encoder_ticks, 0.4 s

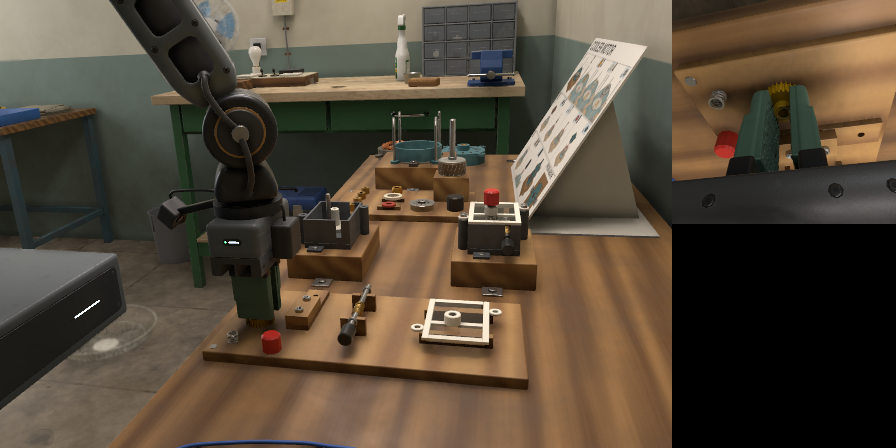R joints -24 23 128 0 28 23, 382 142 34, 1 0 -100, -1 100 0, 12. Torso joints 483. Base. Camera 621 -396 308, -25 92 -31, 97 25 -5
1778,2313,3503,2047,2371,2311,12,483,0,0,2048

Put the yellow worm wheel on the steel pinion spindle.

1762,2288,3489,2047,2410,2328,0,483,0,0,2048
